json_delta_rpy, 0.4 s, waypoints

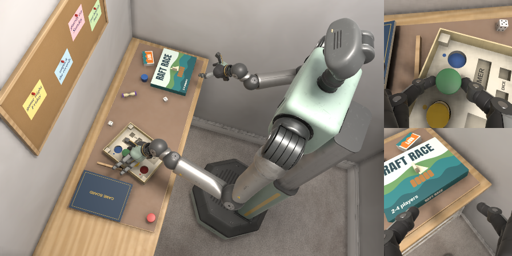R 511 -241 127, 68 -19 -71, -26 -97 0, 90, tips 0 -55 145, 23 101 131, 0 53 147, -23 101 131. L 596 366 72, 60 16 -78, 17 -98 -8, 35, tips 0 28 145, 23 -94 136, 0 -25 146, -23 -94 137. Base. Camera 231 748 1408, 12 -44 -89, -85 -51 14

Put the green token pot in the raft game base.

{"right": {"position": {"x": 0.0, "y": -0.2, "z": 0.0}, "thumb": {"thumb_x": 0.0, "thumb_y": -0.3, "thumb_z": -0.3}, "index": {"index_x": 0.0, "index_y": 2.0, "index_z": -1.9}, "middle": {"middle_x": 0.0, "middle_y": 0.3, "middle_z": 0.0}, "ring": {"ring_x": 0.0, "ring_y": 2.0, "ring_z": -1.9}}, "left": {"position": {"x": 0.1, "y": -0.1, "z": -12.6}, "grip": 0.16, "thumb": {"thumb_x": 0.0, "thumb_y": -2.5, "thumb_z": -1.0}, "index": {"index_x": 0.0, "index_y": 0.3, "index_z": 0.2}, "middle": {"middle_x": 0.0, "middle_y": 2.9, "middle_z": -0.7}, "ring": {"ring_x": 0.0, "ring_y": -2.5, "ring_z": -1.8}}}
